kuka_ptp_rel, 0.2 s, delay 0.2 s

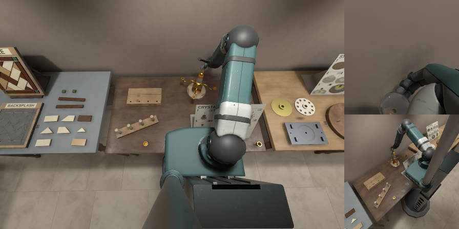R joints 9 63 90 -11 26, 700 -74 172, 12 25 -96, 87 -50 -2, 50, tips 15 13 125, 24 78 125, 6 78 125. Torso joints 823. Base. Head 0 69. Camera -4 173 988, 36 0 -93, 0 -100 0

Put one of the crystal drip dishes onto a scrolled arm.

PTP_REL {A1 -0.05, A2 0.36, A3 -0.36, A4 0.30, A5 0.02}
GRIP(35.3)
